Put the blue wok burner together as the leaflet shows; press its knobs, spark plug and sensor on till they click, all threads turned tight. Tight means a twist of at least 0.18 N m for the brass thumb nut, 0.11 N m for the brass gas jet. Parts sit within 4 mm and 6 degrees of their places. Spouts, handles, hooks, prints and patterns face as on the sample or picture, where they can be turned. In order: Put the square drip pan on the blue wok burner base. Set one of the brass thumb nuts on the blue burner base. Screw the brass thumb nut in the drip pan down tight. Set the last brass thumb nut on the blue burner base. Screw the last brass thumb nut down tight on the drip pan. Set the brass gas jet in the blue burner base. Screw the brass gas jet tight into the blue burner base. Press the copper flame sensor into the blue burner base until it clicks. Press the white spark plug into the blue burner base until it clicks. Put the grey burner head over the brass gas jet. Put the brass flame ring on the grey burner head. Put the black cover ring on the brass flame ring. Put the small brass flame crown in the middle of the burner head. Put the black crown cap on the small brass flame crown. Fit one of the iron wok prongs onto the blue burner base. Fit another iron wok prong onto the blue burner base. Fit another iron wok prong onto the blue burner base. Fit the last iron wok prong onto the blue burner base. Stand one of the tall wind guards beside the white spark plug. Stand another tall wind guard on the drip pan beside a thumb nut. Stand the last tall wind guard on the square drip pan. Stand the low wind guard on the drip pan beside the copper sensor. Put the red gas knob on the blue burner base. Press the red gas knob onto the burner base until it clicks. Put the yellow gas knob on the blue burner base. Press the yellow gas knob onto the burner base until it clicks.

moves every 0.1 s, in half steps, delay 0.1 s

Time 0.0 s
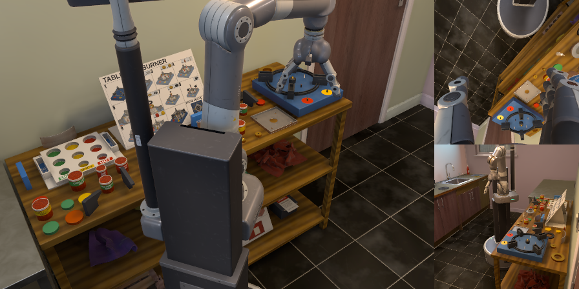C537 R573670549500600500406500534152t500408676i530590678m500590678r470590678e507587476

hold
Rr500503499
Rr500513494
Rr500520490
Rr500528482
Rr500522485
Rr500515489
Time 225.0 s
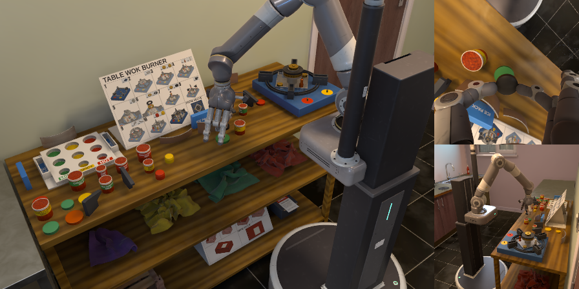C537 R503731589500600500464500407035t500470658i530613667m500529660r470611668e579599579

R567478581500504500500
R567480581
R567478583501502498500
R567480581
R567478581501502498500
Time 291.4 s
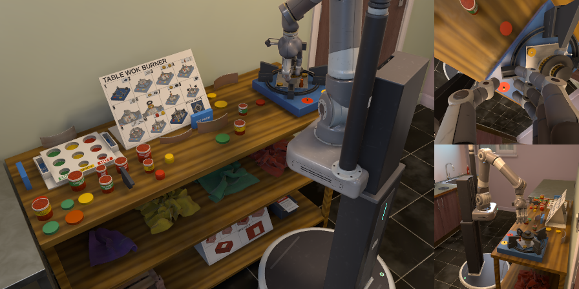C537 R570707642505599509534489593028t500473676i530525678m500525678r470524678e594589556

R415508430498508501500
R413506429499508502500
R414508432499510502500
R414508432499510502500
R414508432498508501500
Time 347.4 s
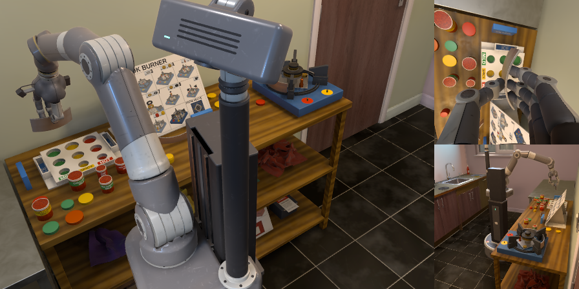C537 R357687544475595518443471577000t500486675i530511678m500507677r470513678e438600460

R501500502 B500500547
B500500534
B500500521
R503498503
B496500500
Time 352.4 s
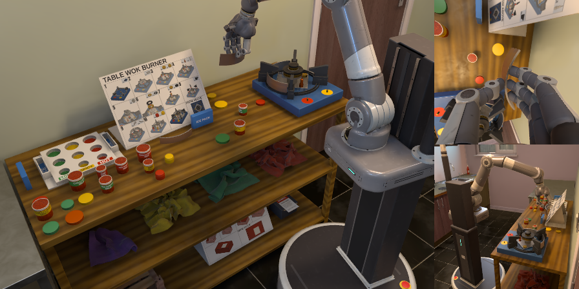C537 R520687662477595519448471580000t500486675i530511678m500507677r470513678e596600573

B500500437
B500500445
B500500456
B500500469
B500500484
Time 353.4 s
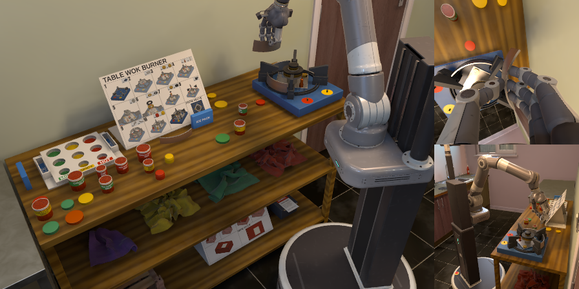C537 R555687686482595525470471591000t500486675i530511678m500507677r470513678e606600581

hold
hold
hold
R510500501501490498500
R524502505500476494500
R541506510499462491500
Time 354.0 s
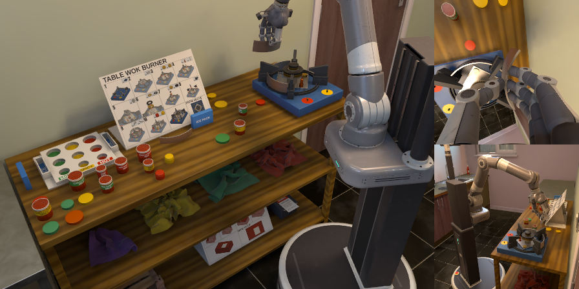C537 R556687686482595524467471590000t500486675i530511678m500507677r470513678e607600581

R550508513497450489500
R557508513497444489500t500523489m500491496
R559508514499442489500
R559508514499440491500
R559508514499438491500
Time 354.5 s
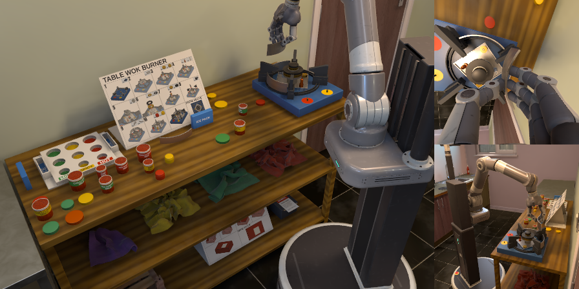C537 R570690689483597515428478565000t500486675i530511678m500507677r470513678e613603587

R558508516498438493500
R559508514497440495500
R559510514499440496500e516522530
R560510514499438498500e504522528
R559512514498438499500e507526531
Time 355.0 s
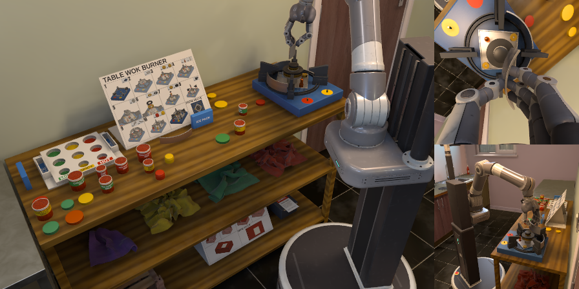C537 R586692693483599503402483514000t500486675i530511678m500507677r470513678e619608595

R558516516498438499500e508528534
R560526514498440501500e514532536
R553536512498444501500
R545550512498454501500
R529558507499468502500
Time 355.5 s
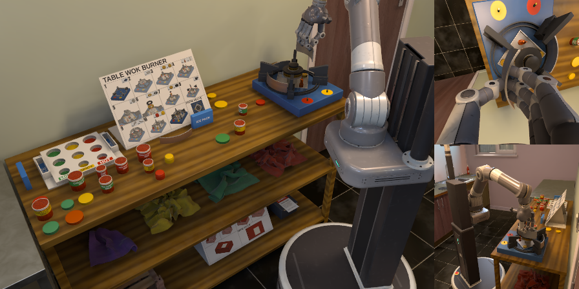C537 R602698696484598492410482460000t500486675i530511678m500507677r470513678e623616604

R514564502499484502500
R504562499
R502552501
R500542500
R500522500
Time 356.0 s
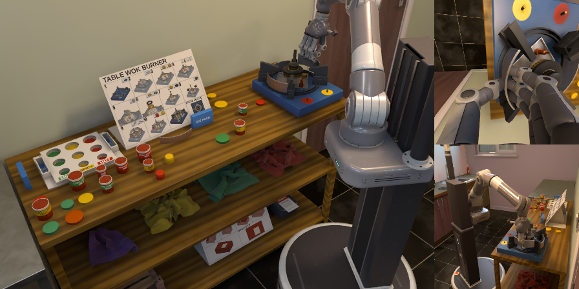C537 R606715697485598488418481447000t500486675i530511678m500507677r470513678e626622610

hold
hold
R501498498
R500502500502498499500
R502506501
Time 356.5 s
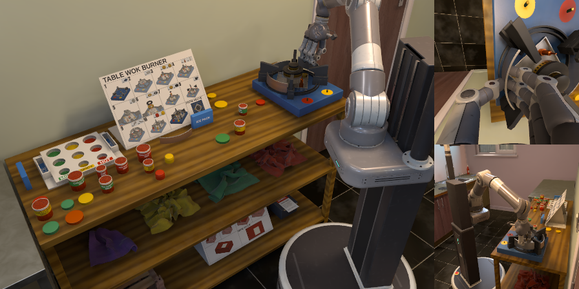C537 R606718697485598488417481447000t500486675i530511678m500507677r470513678e626623610

R502508501501500498500
R502510501
R500508500
R501508498
R501510498
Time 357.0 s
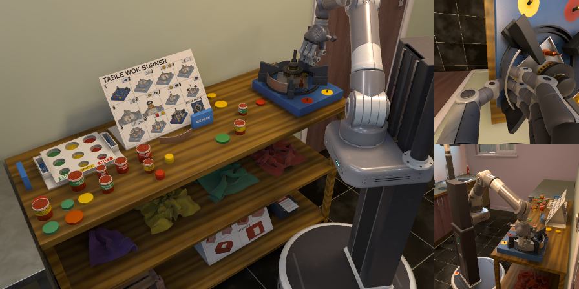C537 R607720697486598489418482446000t500486675i530511678m500507677r470513678e626623611

R501510498
R500510500
R500508500
R500504500
hold
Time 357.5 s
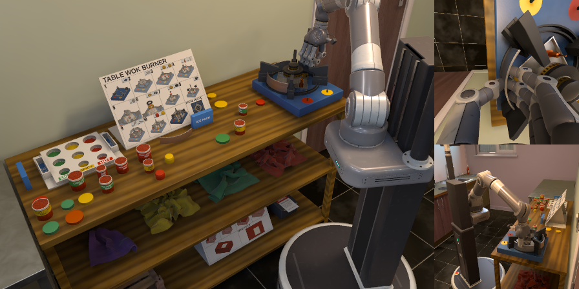C537 R607723697486598489418482446000t500486675i530511678m500507677r470513678e626624611

hold
Rt500518492i500487494m500494497r500488495
Rt500506498i500495498m500498499r500496499
Rt500499500i500501500m500501500r500501500
R500496500t500498500i500502500m500502500r500502500
R500484500t500497500i500503500m500503500r500503500
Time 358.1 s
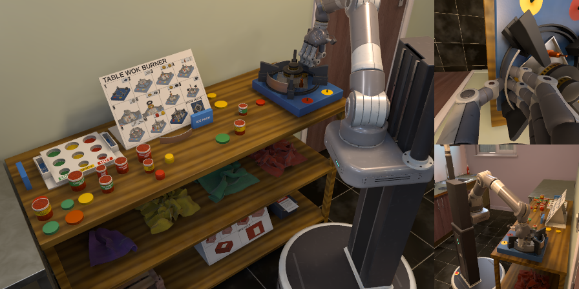C537 R607723697486598489418482446000t500485676i530511678m500508677r470513678e626624611

R500470500t500496500i500504500m500504500r500504500
R501466498t500497499
R501470498i500504500m500506501r500502500
R500482500t500499500i500503500m500506501
hold
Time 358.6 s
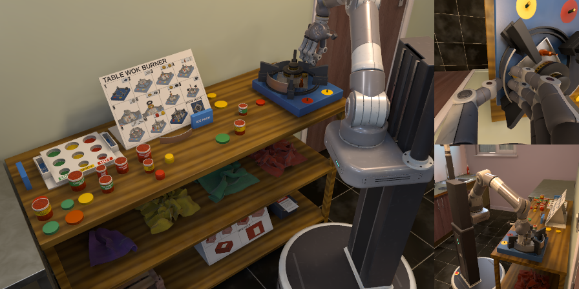C537 R607717697486598489418482446010t500480675i530516678m500513677r470518678e626622610

hold
hold
Rm500501500
R500488500t500497500i500503500m500504500r500504500
R500466500
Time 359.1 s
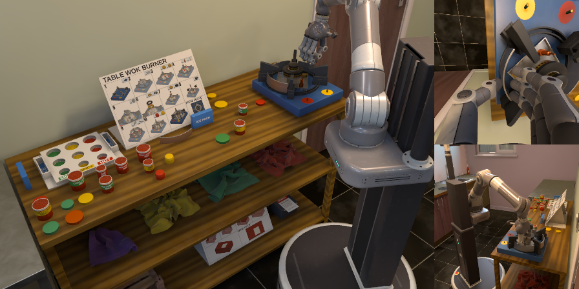C537 R607716697486598489418482446015t500479676i530518678m500518678r470518678e625622610

R494442494500502500500i500503500r500503500
R483426486501506498500
R463432472501512498500
R437458453499518498500
R420486440499524496500
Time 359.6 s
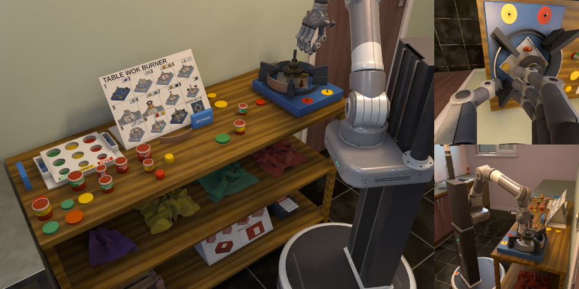C537 R601700693486599491414483452021t500477676i530521678m500521678r470521678e623616604

R413502436499528496500
R414510434499528496500
R414512434499528498500
R412512433499528498500
R410512433499528498500e474478461
